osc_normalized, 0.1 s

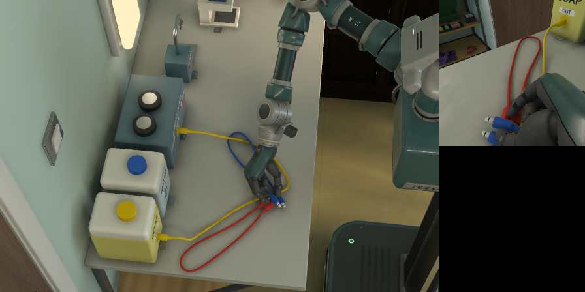R 392 59 28, -42 49 -77, 75 66 0, 10, tips 18 30 124, 15 65 125, 7 44 74, -10 40 66, -22 39 60. Base. Camera 332 972 1736, 11 -52 -85, -99 -13 -4

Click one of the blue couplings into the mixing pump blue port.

[0.000, 0.000, 0.000, 0.000, 0.000, 0.000, 0.82, 0.012, 0.036, -0.004, 0.001, -0.027, 0.000, 0.000, 0.000, 0.000, 0.000, 0.000, 0.000, 0.000, 0.000, 0.000, 0.000, 0.000, 0.000]
